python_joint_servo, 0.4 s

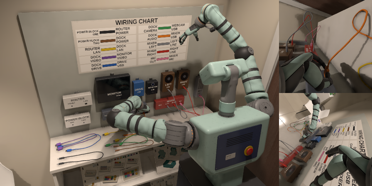R joints 141 44 -69 50 144 -116 -1, 534 -81 606, 44 -29 -85, 27 94 -19, 81, tips 13 -10 103, 18 89 104, 3 90 105. L joints 77 63 -74 90 114 -38 -63, 612 173 97, 55 0 -84, 6 100 4, 5, tips 14 -26 90, 16 -50 92, 5 -38 53. Torso joints 205. Base. Camera -510 614 921, 82 -30 -48, -34 -94 1
right.servo_j([2.463, 0.765, -1.198, 0.869, 2.522, -2.028, -0.021])
right.gripper.move(0.081)
right.move_thumb(0.013, -0.010, 0.103)
right.move_index(0.018, 0.089, 0.104)
right.move_middle(0.003, 0.090, 0.105)
left.servo_j([1.336, 1.107, -1.297, 1.575, 1.983, -0.656, -1.107])
left.gripper.move(0.005)
left.move_thumb(0.014, -0.026, 0.090)
left.move_index(0.016, -0.050, 0.092)
left.move_middle(0.005, -0.038, 0.053)
torso.move(0.205)
base.move(0.000, 0.000, 0.000)

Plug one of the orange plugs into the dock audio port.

left.servo_j([1.333, 1.099, -1.290, 1.561, 1.995, -0.661, -1.117])
left.gripper.move(0.000)
left.move_thumb(0.015, -0.037, 0.085)
left.move_index(0.017, -0.040, 0.086)
